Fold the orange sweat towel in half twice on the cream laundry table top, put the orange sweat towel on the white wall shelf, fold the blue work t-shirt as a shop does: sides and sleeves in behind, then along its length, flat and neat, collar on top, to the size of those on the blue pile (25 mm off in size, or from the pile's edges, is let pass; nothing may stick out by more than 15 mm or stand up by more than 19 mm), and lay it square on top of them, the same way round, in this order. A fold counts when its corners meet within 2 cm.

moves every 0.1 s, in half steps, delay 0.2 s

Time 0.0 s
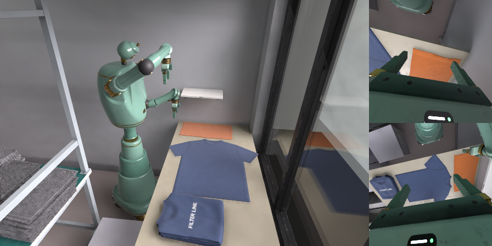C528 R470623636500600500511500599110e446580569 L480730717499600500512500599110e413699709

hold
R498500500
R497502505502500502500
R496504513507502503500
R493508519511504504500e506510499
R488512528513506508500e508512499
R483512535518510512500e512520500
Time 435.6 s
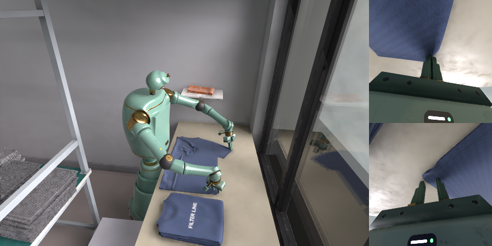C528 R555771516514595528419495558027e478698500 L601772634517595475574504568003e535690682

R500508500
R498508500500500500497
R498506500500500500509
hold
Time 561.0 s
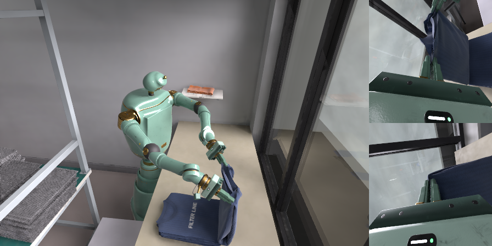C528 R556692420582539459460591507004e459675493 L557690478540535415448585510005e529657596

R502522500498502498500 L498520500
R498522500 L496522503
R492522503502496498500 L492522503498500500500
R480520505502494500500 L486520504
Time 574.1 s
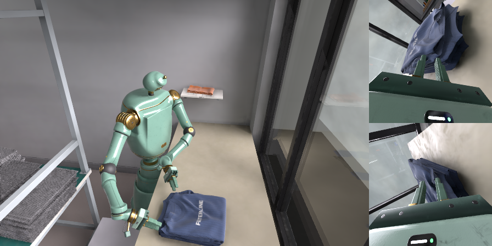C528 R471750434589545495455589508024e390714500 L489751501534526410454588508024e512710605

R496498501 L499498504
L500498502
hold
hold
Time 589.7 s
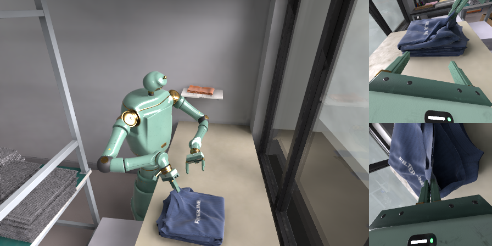C528 R495734478544584467435555553004e400688481 L520740527498535406409538516099e541707647

R512478482516502512500
R512480484516502510500
R510484486513502508500
R507488491509502507500
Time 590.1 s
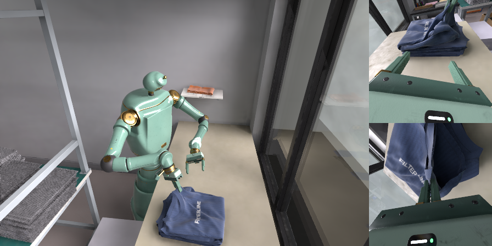C528 R498730474537590478432542560004e405686480 L520740527498535406409538516099e541707647

R505490493505500505500
R501494496503500504500
hold
hold
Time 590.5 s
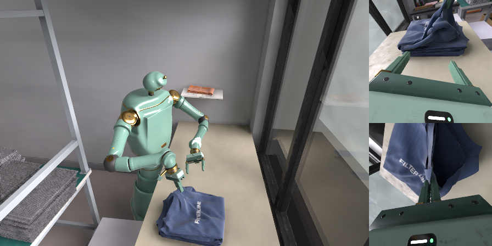C528 R499728472533592481431537562004e409685479 L520740527498535406409538516099e541707647

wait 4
L497496494500500502497
L494494487501500504500
L491494477503500506496
L487492469503500506489
L487488464501500508500
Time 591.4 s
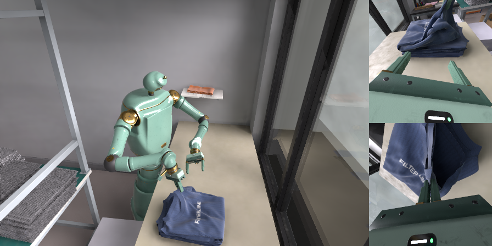C528 R499728472533592481431537562004e409685479 L519739525497535406408536516092e541706643

L484488460503500510493
L484486458504498512500
L484486458504498512493
L484486458503500510500
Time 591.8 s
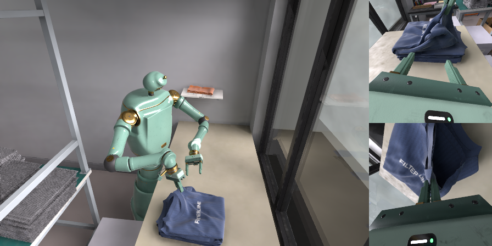C528 R499728472533592481431537562004e409685479 L516737516495537407406529517078e541703634

L484488458503500510493
L484488458503500510500
L484486458501500510493
L484486458501500510500e484488458
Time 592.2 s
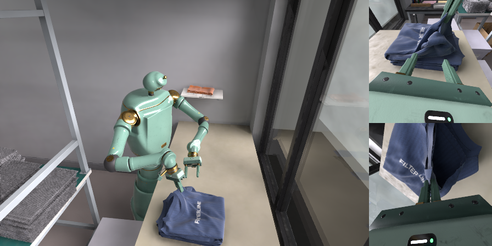C528 R499728472533592481431537562004e409685479 L513734507492539408404521517064e539699624

L484486460503500510495
L485486464503498510500
L487488468503498508500
L490492475503500506500
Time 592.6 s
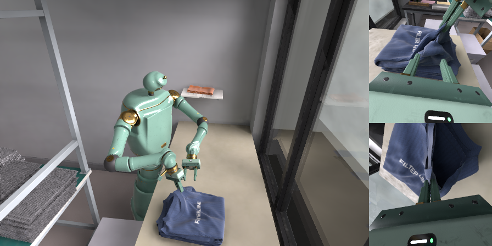C528 R499728472533592481431537562004e409685479 L509732497489540409402513518052e536695615

R500498502 L494494485501500504500
L497496492
L500498498500500500497
hold
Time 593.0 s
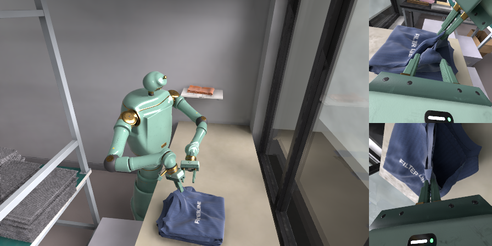C528 R499728472533592481431537562004e409685479 L507730492488541409402509517052e534692610

L498500502
hold
hold
hold
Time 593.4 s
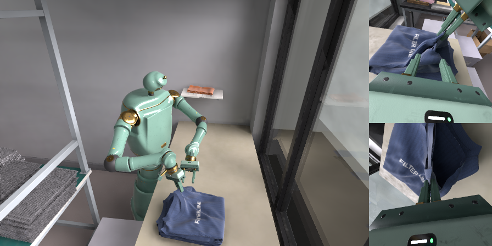C528 R499728472533592481431537562004e409685479 L507730492488541409402509517049e534692610

L500500498500500500503
L499500494500500500506
L497502490
L496504486500500500504
L498504484
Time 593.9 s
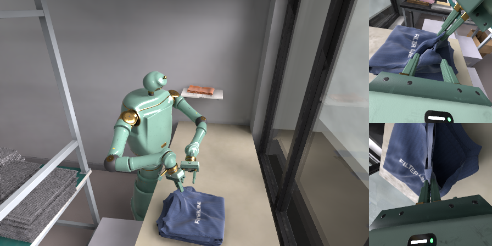C528 R499728472533592481431537562004e409685479 L507731491488541409402509518055e533692609

L499504482500500500503
L497504482
L495506482
L495506482
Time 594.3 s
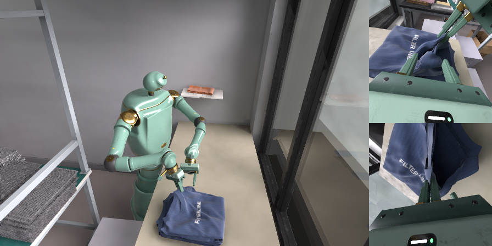C528 R499728472533592481431537562004e409685479 L507732487487541410402509518062e531691605

L497506482
L498504484
L498502486
L499502490
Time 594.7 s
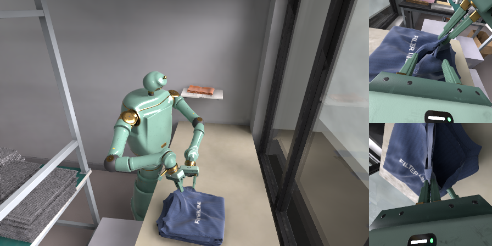C528 R499728472533592481431537562004e409685479 L506734483487541410402509518062e527690601

L499502492
hold
hold
hold
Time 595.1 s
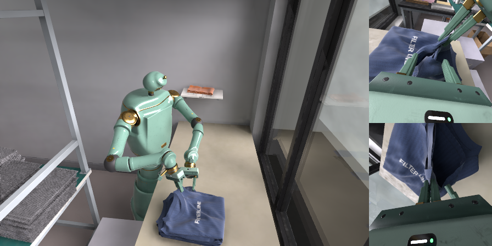C528 R499728472533592481431537562004e409685479 L506734481487541410402509518062e525689599

hold
L498498500500500500485
hold
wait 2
L500498502500500500486
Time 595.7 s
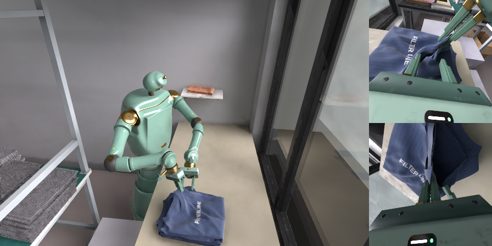C528 R499728472533592481431537562004e409685479 L506734481487541410402509518047e525689599

hold
L500500500
L500500500498500500490
hold
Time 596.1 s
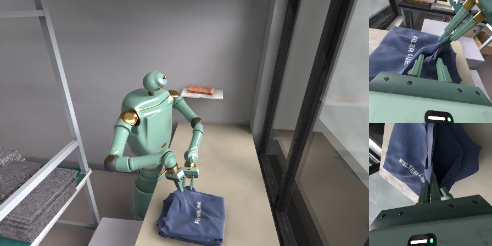C528 R499728472533592481431537562004e409685479 L506734481487541410402509518033e525689599

L498498502500500500497
hold
hold
L500500500
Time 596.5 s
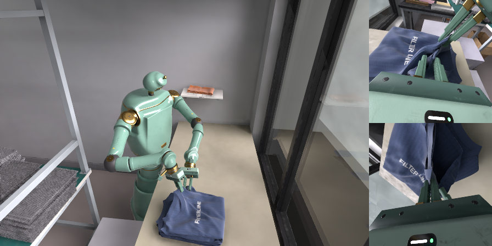C528 R499728472533592481431537562004e409685479 L506734481487540409402509518020e525689599

L500500500500500500490
L500498500500500500490
L500498502500500500495
L498498502500500500495
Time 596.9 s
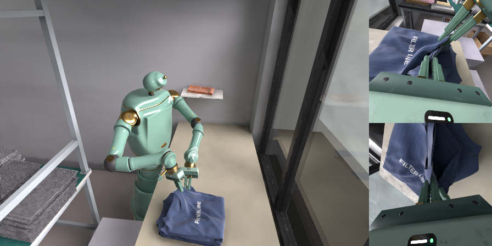C528 R499728472533592481431537562004e409685479 L506734481487540409402509518010e525689599

hold
L500500500
hold
hold
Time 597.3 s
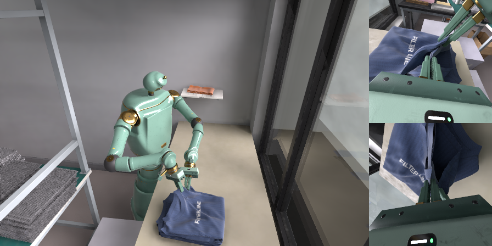C528 R499728472533592481431537562004e409685479 L506734481487541409402508518005e525689599

hold
L500498502500500500510
L500498502500500500503
hold
hold
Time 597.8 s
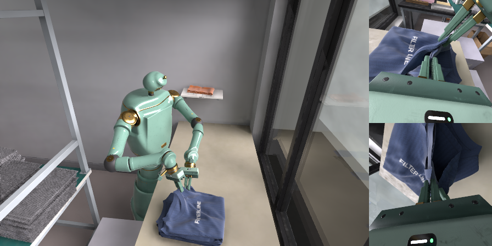C528 R499728472533592481431537562004e409685479 L506734481487541410402508518010e525689599

L500500500500500500497
hold
L498498500500500498503
hold
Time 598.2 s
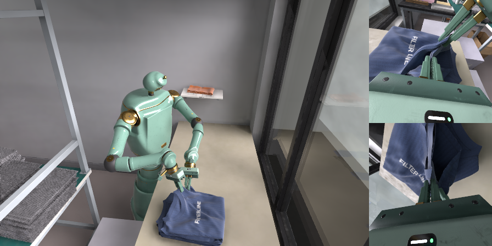C528 R499728472533592481431537562004e409685479 L506734481487541410402508518005e525689599

hold
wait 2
L501500504
L499502506
L497502510
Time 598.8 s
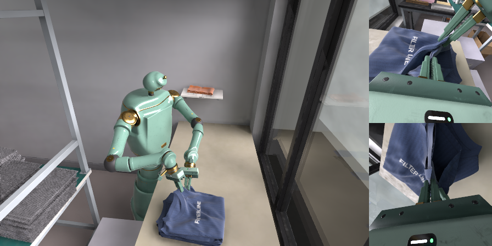C528 R499728472533592481431537562004e409685479 L506734481487541409402509518007e525689599

L498504512
L498506514
L498506516
L497506519
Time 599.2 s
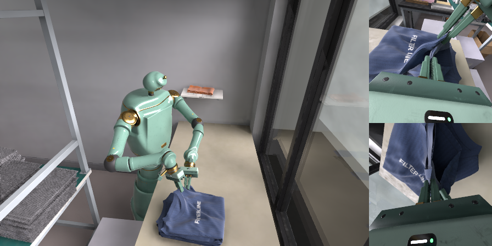C528 R499728473533592481431537562004e409685479 L505735484487540409402509518007e526692602

L499506520
L497506519
L497506519
L496504517
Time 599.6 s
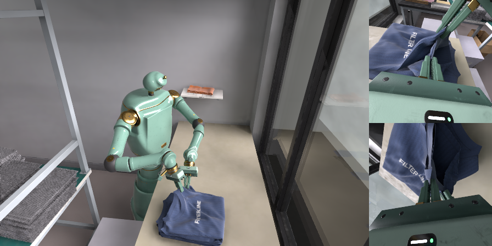C528 R499728473533592481431537562004e409685479 L505736488488540409402509518006e528695606

L498504514
L497502510
L497502507
hold
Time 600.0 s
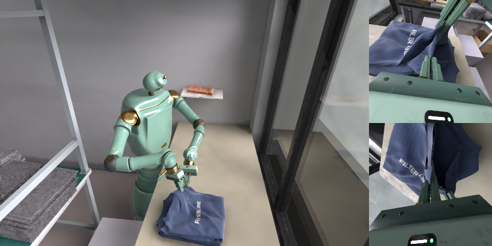C528 R499728472533592481431537562004e409685479 L504737490488540409402509518006e530697608

hold
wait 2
L500498500500500500495
hold
L498500502
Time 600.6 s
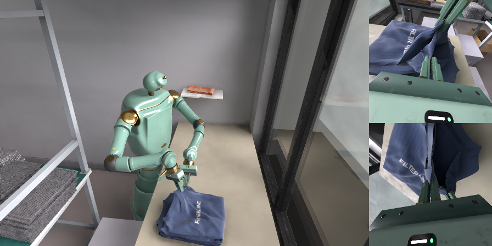C528 R499728472533592481431537562004e409685479 L504738491488540409402509518003e530697609

L498500502
hold
hold
R500498500500500500510
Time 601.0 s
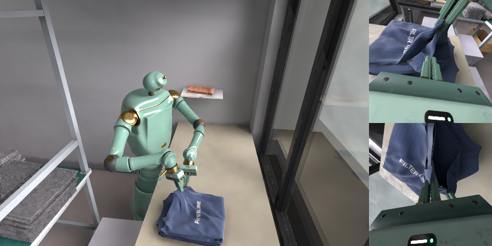C528 R499728472533592481431538562004e409685479 L504738491488541409402509518003e530697609

R500498500500500500503
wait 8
L500500502
L499502504
L499506506
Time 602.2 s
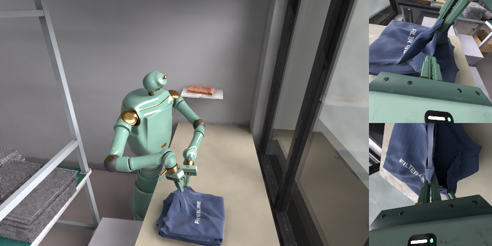C528 R499728472533592481431537562005e409685479 L504738491488541409402509518003e530697609

L499508508
L497510510
L498510512
L498512512
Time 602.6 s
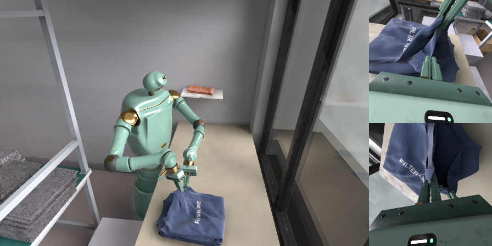C528 R499728472533592481431537562005e409685479 L504739492488540409402509518003e530699610

L498514512
R498498500 L497512510
L499510510
L499508510
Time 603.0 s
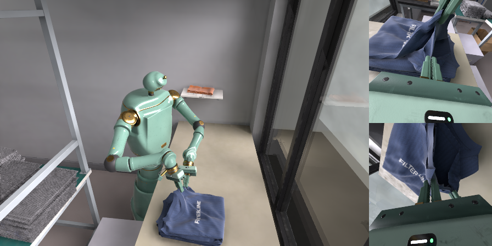C528 R499728473533593482431537562006e409686479 L503742494487540409402509518003e529702612

L499508508
hold
hold
hold
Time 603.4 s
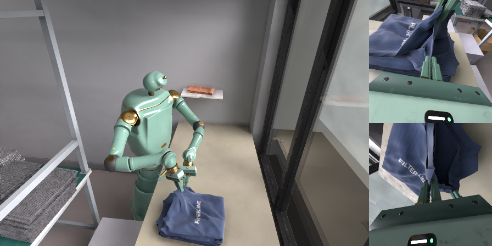C528 R499729473533593482431537562006e409686479 L503743495487540409402509518003e529703613

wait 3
L501504504
L501506504
L501510504
L499512504
L497512505
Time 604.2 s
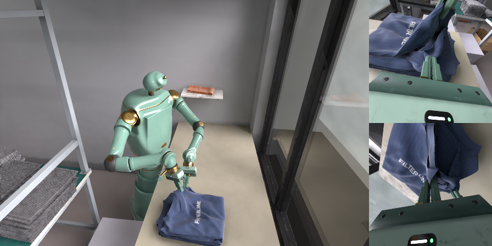C528 R499728472533592481431537562005e409685479 L504744496488540409402509518003e529704614

L498512502
L498512502
L498510502
L498508502
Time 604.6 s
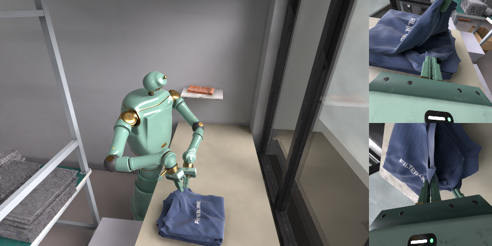C528 R499728472533592481431537562005e409685479 L503747496488541409402509518003e528705614

L498506502
hold
hold
hold
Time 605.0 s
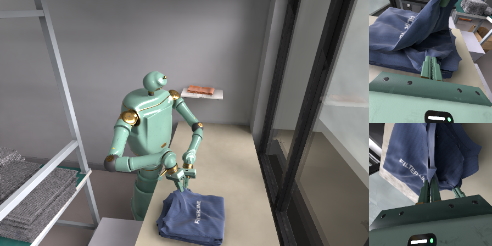C528 R499728472533592481431537562005e409685479 L503749497488540409402509518003e527706614

R500498500500500500495
hold
hold
hold
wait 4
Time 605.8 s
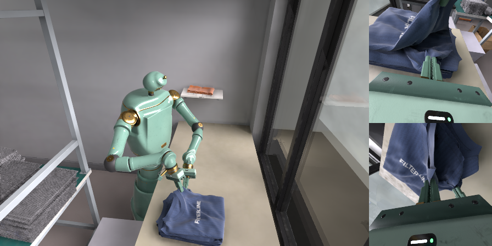C528 R499728472533592481431537562003e409685479 L503749497488540409402509518003e527706614

L498498502
L497496507
L493494509
L490494512
L488492512
L486492514
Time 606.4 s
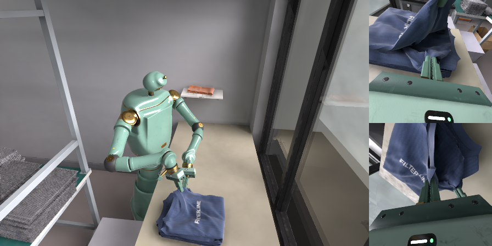C528 R499728472533592481431537562003e409685479 L502748498488541409402509518003e528707616

L486492514
L484492512
L484494512
L484494512
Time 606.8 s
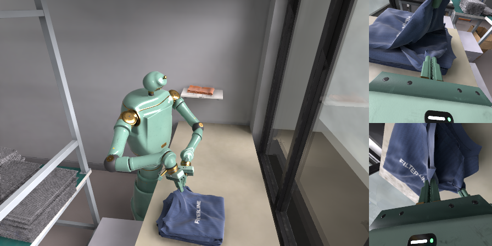C528 R499728472533592481431537562003e409685479 L499746501488540409402509518003e528708618

L483494511
L481494511
L483496509
L485496508
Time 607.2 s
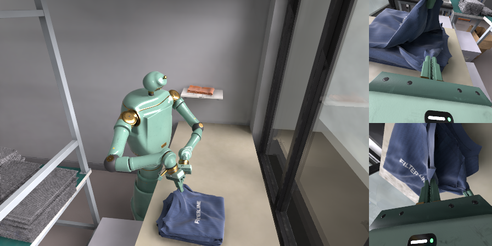C528 R499728472533592481431537562003e409685479 L495745504488540409402509517003e528710620

L489496506
L493498505
L494498503
hold
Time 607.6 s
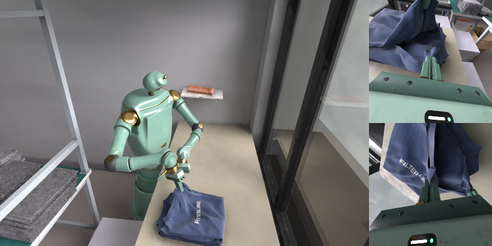C528 R499728472533592481431537562003e409685479 L493745505488540409402509517003e528711621

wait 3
L498498502
L497498507e497506507
L495496509e499508510
R498500502 L494492511e501506510
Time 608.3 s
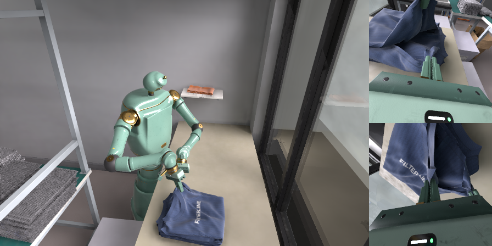C528 R499728472533592481431537562003e409685479 L492744505488540409402509517003e527712622

L494492513
L492490515
L490492516
L490492516
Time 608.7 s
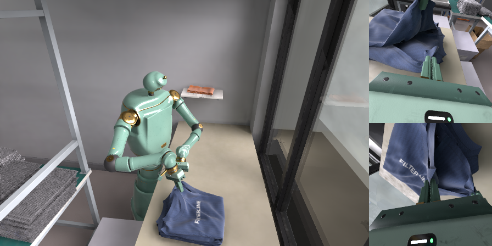C528 R499728472533592481431537562003e409685479 L491743508488540409402509517003e528713624

L492492515
L494492513
L495494509
L495496507
